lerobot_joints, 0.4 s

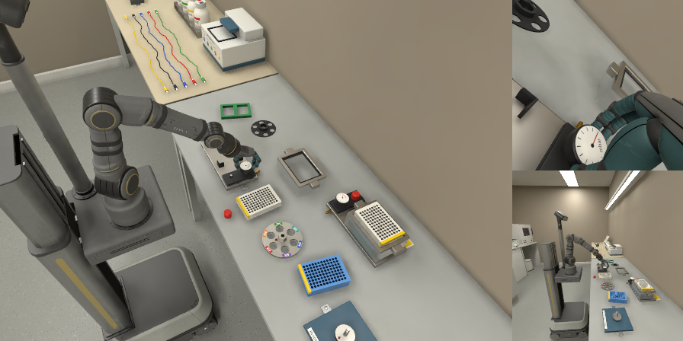R joints -47 1 -56 126 6 17 -7, 466 -45 910, -1 0 -100, 99 -12 -1, 38, tips 13 14 104, 17 65 105, 3 63 105. Torso joints 475. Base. Camera 117 -798 1820, 30 59 -75, 89 -45 1
{"j1.pos": -46.9, "j2.pos": 0.6, "j3.pos": -55.7, "j4.pos": 126.5, "j5.pos": 5.7, "j6.pos": 16.8, "j7.pos": -6.7, "grip.pos": 47, "thumb_x.pos": 12.6, "thumb_y.pos": 14.0, "thumb_z.pos": 104.3, "index_x.pos": 17.5, "index_y.pos": 64.7, "index_z.pos": 105.2, "middle_x.pos": 2.7, "middle_y.pos": 63.5, "middle_z.pos": 104.9, "t1.pos": 474.6, "forward.pos": 0.0, "left.pos": 0.0, "turn_left.pos": 0.0}

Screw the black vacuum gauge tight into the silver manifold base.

{"j1.pos": -63.9, "j2.pos": 7.8, "j3.pos": -64.1, "j4.pos": 122.7, "j5.pos": -34.9, "j6.pos": 30.0, "j7.pos": 68.3, "grip.pos": 28, "thumb_x.pos": 14.0, "thumb_y.pos": 26.4, "thumb_z.pos": 102.3, "index_x.pos": 17.0, "index_y.pos": 56.5, "index_z.pos": 104.0, "middle_x.pos": 3.1, "middle_y.pos": 58.7, "middle_z.pos": 103.9, "t1.pos": 474.7, "forward.pos": -0.1, "left.pos": 0.0, "turn_left.pos": 0.0}
